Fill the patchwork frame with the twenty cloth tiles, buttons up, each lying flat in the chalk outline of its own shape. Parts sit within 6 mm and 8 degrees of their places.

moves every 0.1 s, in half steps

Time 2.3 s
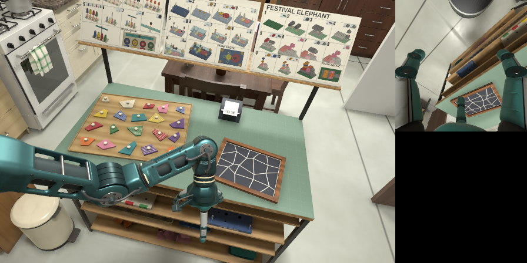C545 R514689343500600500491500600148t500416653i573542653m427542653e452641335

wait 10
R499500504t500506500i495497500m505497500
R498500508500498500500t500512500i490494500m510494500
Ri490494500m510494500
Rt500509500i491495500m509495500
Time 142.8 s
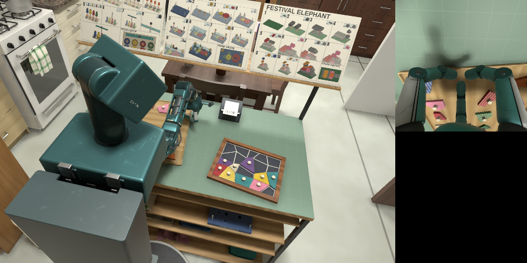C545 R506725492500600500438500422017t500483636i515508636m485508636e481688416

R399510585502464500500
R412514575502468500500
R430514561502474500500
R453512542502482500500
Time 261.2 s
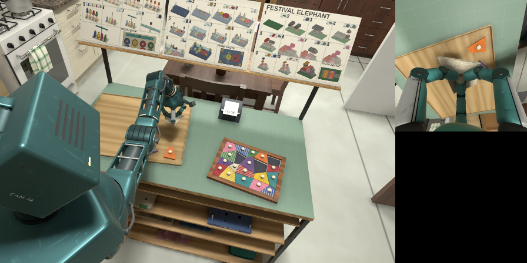C545 R486697459500600500419500441011t500485635i511507636m488507636e466652385

B557497431
R506502501 B563496425
B567495420
Rt500508495i488492490m513491490 B569495419
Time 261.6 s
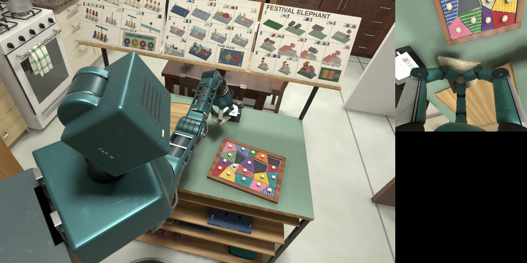C545 R539697465500600500409500459011t500485635i511507636m488507636e504652395

R503498497m513491490 B568495421
Rm513491490 B565495425
Rm513491490 B559496431
Rm513491490 B551496441
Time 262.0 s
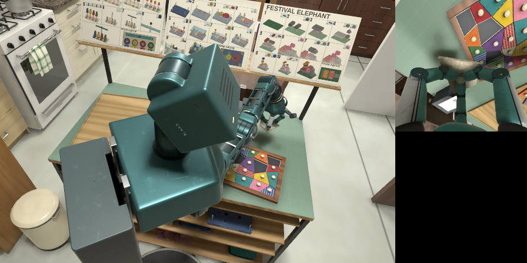C545 R601698457499600500402499482011t500485635i511507635m488507636e545652398

Rm513491490 B541497452
R494496499m512491490 B531498466
R492496500m512491490 B519499482
R491496502m512491490
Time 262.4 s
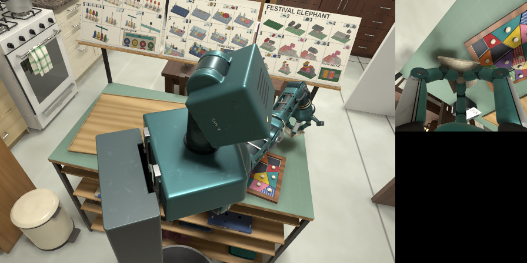C545 R624698450499600500400499491011t500485635i511507635m488507636e566652396

R491496502m512491490
Rm512491490
Rm512491490
Rm512491490
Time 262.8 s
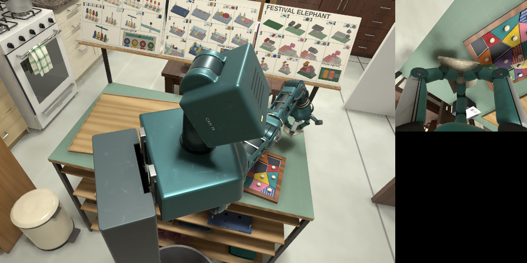C545 R622697450500600500400500490011t500485635i511507635m488507636e566652396

Ri488492490m512491490
Ri488492490m512491490
Ri488492490m512491490
Ri488492490m512491490
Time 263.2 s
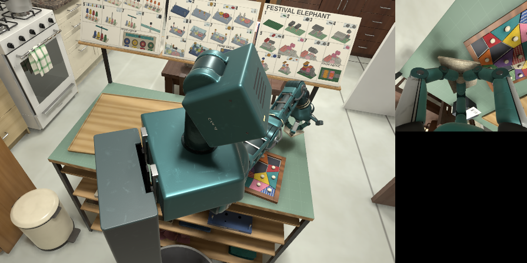C545 R622697450500600500400500490011t500485635i511507635m488507636e566652396

Ri488492490m512491490
Ri488492490m512491490
R497504497500514500500i488492490m512491490
R490508491500532500500i488492490m512491490
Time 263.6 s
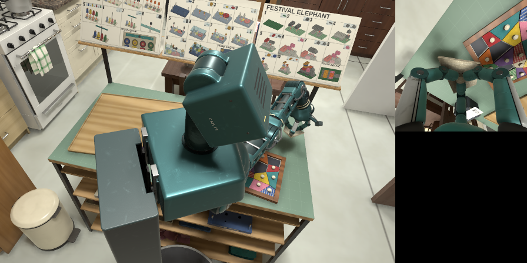C545 R622698450500600500400500497011t500485635i511507635m488507636e566652396

R481514483498554500500i488492490m512491490
R473518475498570500500i488492490m513490489
R467520467500582498500t500510494i486491488m515489487
R464524462502588499500t500511492i484490486m516489485
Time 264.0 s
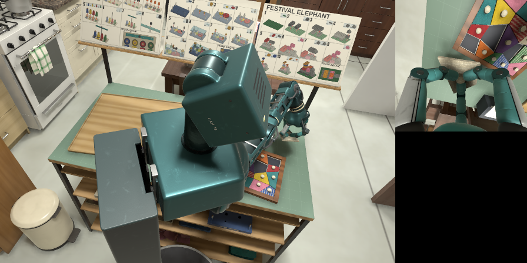C545 R616702444501600501411500546011t500485635i511506635m488507636e564652398

R470524470509592498500t500512492i483489485m517488484
R481522483515592496500i483489485m517488484
R498520501529588492500i483489485m517488484
R514518520537584490500i483489485m517488484
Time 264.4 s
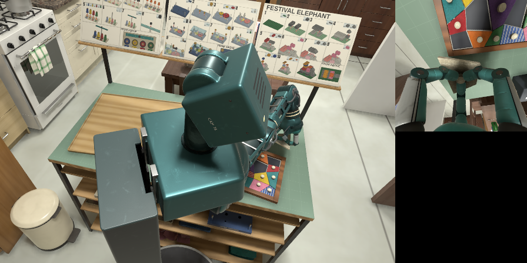C545 R614706443509599514456491589011t500486635i511506635m488507636e563655397

R522518530543582492500t500510494i486491488m515489487
R521514534546582499500t500509495i487491489m514490489
R514516528544584504500t500508496i488492491m512491490
R507514522540586512500t500509495i487491489m514490489
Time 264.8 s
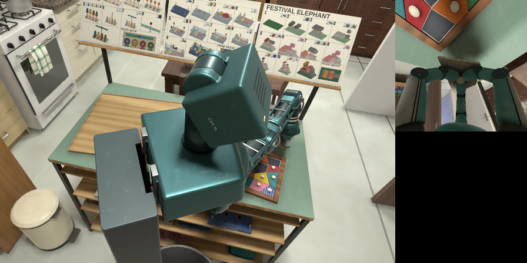C545 R617709449522592532504466594011t500485635i511506636m488507636e566656395

R501516513535586519500t500511493i485490487m515489486
R497518505529586524500t500512492i483489485m517488485
R490520498522588528500i483489485m517488484
R484520490517588533500i483489485m517488484
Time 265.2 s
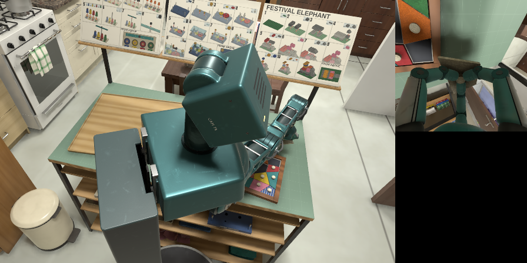C545 R616713451530589533568455558011t500486635i511506636m488507636e568659392

R478520482510586537500i483489485m517488484
R473524475503584540500i483489485m517488484
R468526470498584541500i483489485m517488484
R465530467498586541500i483489485m517488484
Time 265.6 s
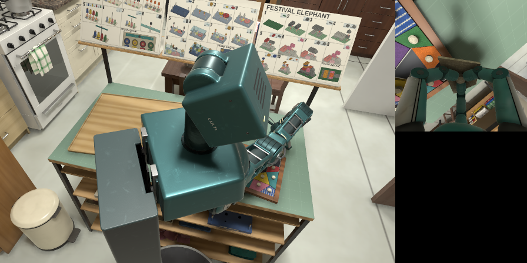C545 R611718446523595521596475513011t500486635i511506636m488507636e571663388

R458530459497586536500i483489485m517488484
R451530447494584534500i483489485m517488484
R443528437489578528500i483489485m517488484
R438524432486572523500i483489485m517488484
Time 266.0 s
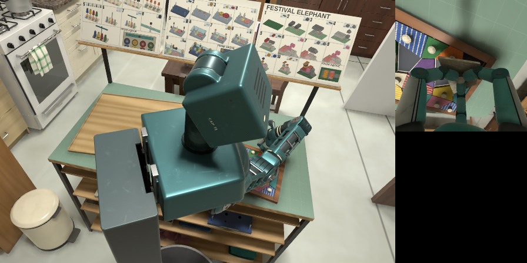C545 R599724434506600506587497450011t500486635i511506636m488507636e567680378

R448522444488562518500i483489485m517488484
R464522462491554510500i483489485m517488484
R482518481497540505500i483489485m517488484
R490514491500526502500i483489485m517487484
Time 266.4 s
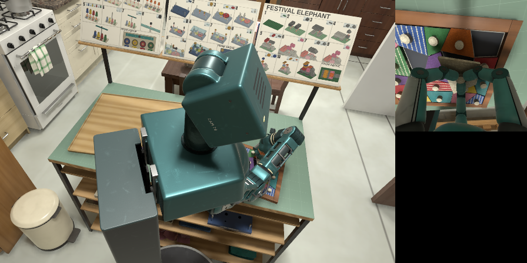C545 R593728427500600500567500426011t500486635i511506636m488507636e559692370

R497508495500512500500t500510494i486490488m515489487
Rt500508496i488492490m512490490
R500500500i488492490m512490490
R500500500500500500500i488492490m512490489
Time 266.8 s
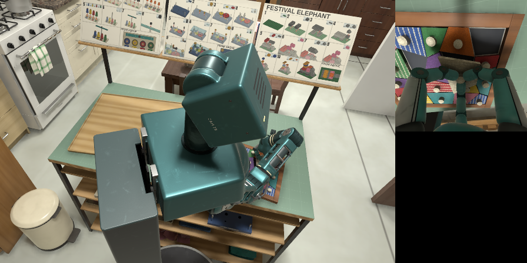C545 R592729426500600500563500422011t500485636i511506636m488507636e558693369

Rt500508495i488492490m512490490
R500500500i488492490m512490490
Ri488492490m512490490
Ri488492490m512490489
Ri488492490m512490489
Ri488492490m512490490
Ri488492490m512490490
R498508501i488492490m512490490
R495518503500498500500i488492490m512490489
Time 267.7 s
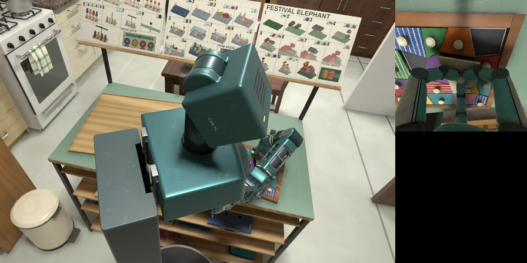C545 R592730427500600500563500422011t500485636i511506636m488507636e558693369

R493520502i488492490m512490489
Ri488492490m512490490
Ri488491490m512490490
Ri488491490m512490490
Ri488491490m512490489
Ri488491490m512490490
Ri488491490m512490490
Ri488491490m512490490
Ri488491490m512490490
Ri488491490m512490490
